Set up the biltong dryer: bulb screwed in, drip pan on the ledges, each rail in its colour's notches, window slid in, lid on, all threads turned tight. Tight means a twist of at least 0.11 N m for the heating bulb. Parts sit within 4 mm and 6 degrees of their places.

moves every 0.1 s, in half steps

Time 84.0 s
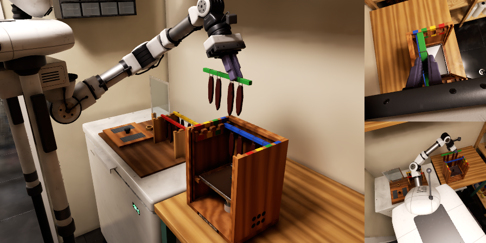C523 R538557453530583452416499446011e461551537

R551500412
R542532430
R530566451
R517590476
R505598493
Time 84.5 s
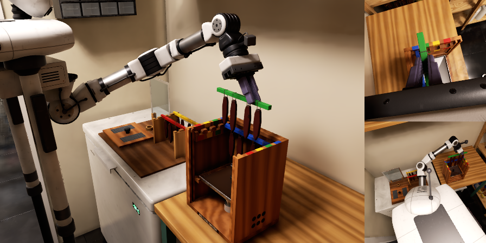C523 R546572438530582452416500446011e468556524

R499592502
R499578502
R499558502
R498536499
R498518499
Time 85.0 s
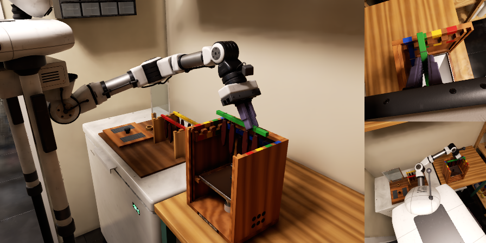C523 R546588438530582452416500446011e469565530

hold
hold
hold
R499510502500498500500
R499522502498498499500
R499528502
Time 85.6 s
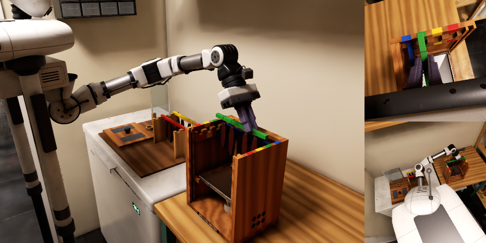C523 R546591439531582452416500445011e469566532

R500528500
R500528500
R500528500
R500524500
R500518500
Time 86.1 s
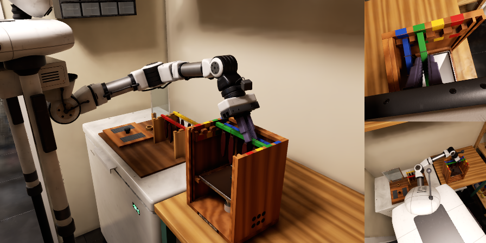C523 R546598439531582452416500445011e469570533

R500516500
R500516500
hold
hold
R500504500500500500513
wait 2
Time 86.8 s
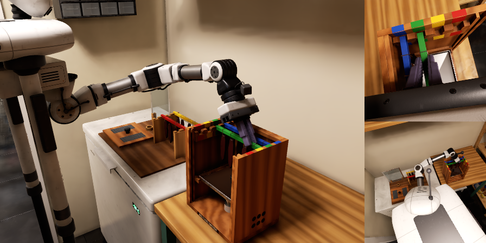C523 R546601438531582452416500445011e469571533

hold
hold
hold
R500496500
R500482500
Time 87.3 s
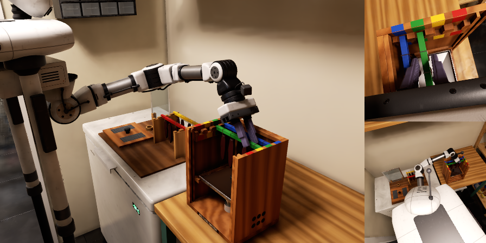C523 R546601439531582452416500445024e469571534

R499464502
R499442502
R497428509500500500503
R487440542
R475466576
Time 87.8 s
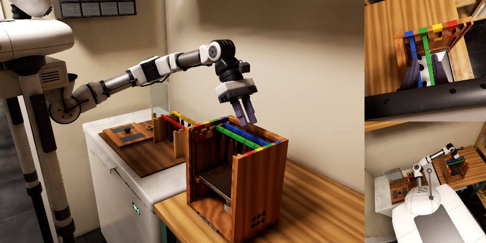C523 R544586445531582452416500445024e467564534

R469490599498500499500
R467504603
R467512603e448528581
R466514602500500500500e448530573
R466516602
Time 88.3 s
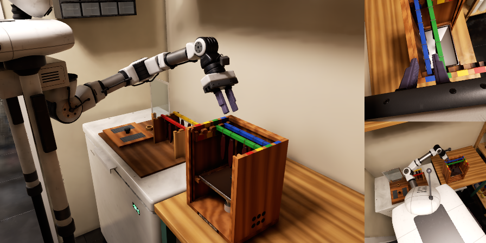C523 R535588473532581451416500445027e454569556

R466518602500500500500
R468522601
R468526601500500500500
R467530599
R467532599498500499500
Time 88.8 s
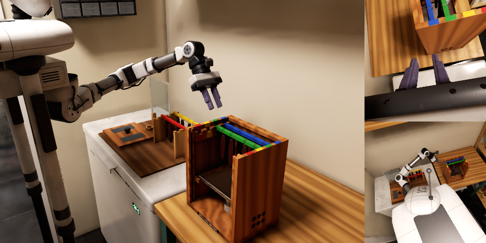C523 R525595501532581451417500445027e436578573

R469534599
R469536599
R469534599
R469534599500500500500
R469534597
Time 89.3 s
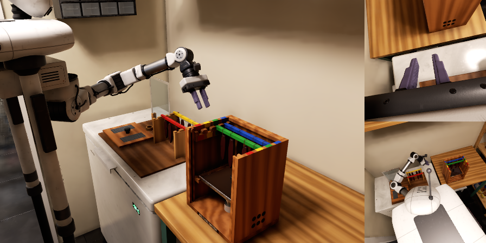C523 R516604528533580450416500445027e418589582

R468536597
R467534599500500500500
R469534597
R473532588
R478526575500498500500
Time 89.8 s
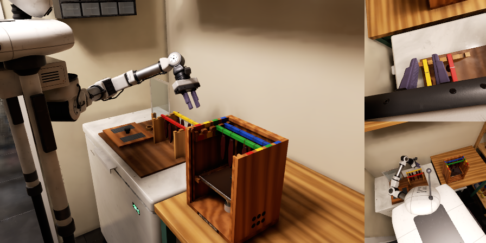C523 R508613553533580450417500445027e405597585

R482518555
R489512536
R493506519
hold
hold
hold
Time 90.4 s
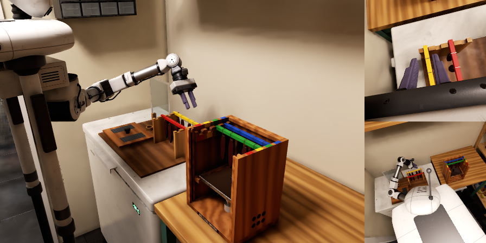C523 R506615560533580450417500444027e401598585

R503516499
R502532501
R500546500
R500550500
R500548500
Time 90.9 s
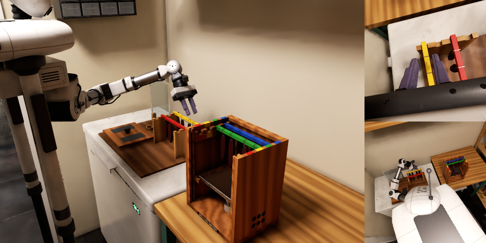C523 R506624560533580450417500445027e400603585

R500542500
R500536500
R500528500
R500516500
hold
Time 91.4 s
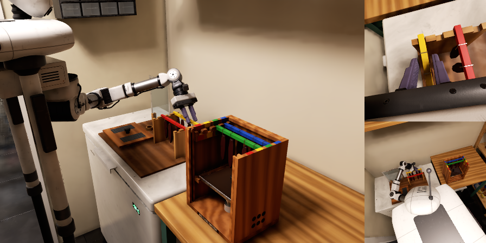C523 R506633560533580450417500445027e399608584

hold
R500500500500500500473
hold
hold
hold
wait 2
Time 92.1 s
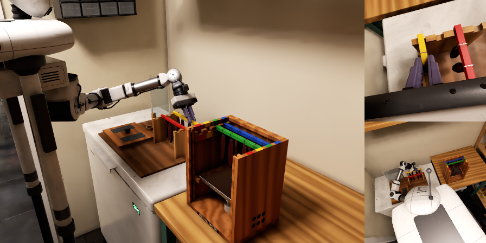C523 R506633560533580450417500444011e399608584

hold
hold
R500484500
R500464500
R500440500
R500420500
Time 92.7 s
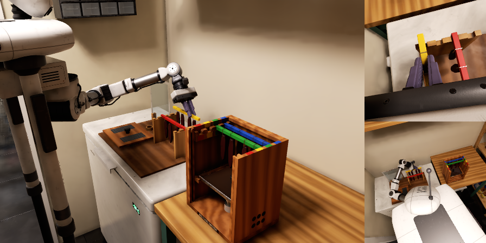C523 R506623560533580450417500444011e400604584

R498404499
R498396499
R499392496500502500500
R504394489
R509408463
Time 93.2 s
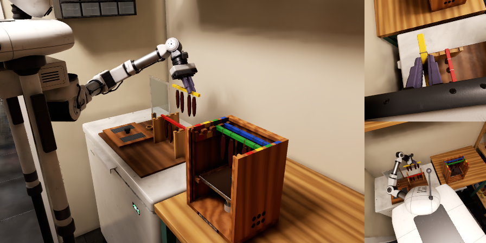C523 R506595558533580450417500445011e404588585

R515424435
R521440416
R525452407
R526456403
R524456402
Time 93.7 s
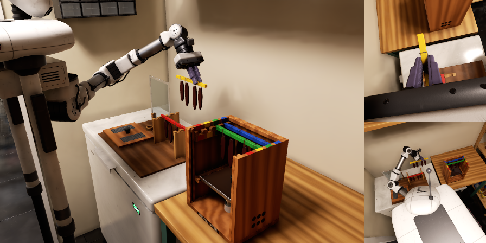C523 R513580534533580450417500445011e414577582

R524456402
R524458402
R524458404
R524456404
R526456403
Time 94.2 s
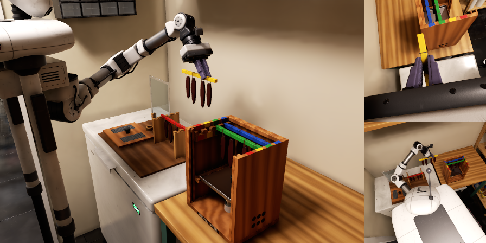C523 R520568507533580450417500445011e428565575

R526458403
R524462402
R525466401500502500500
R526474399
R526480397
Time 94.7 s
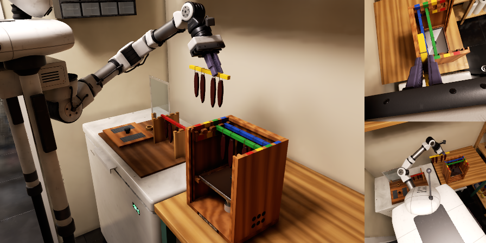C523 R527559480533580449416500446011e442554561

R526484397e554480437
R526488397e565500432
R527492395e562502427
R529492396e558502421
R527490395e556504414
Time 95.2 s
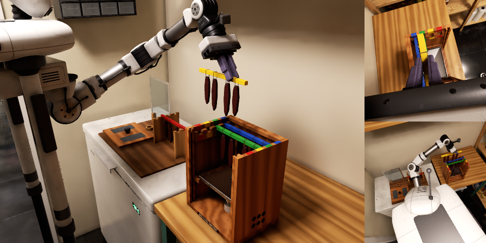C523 R534556451533580449416500446011e459552541

R526498399500500500500
R523528413
R517560434
R508588465
R503600491
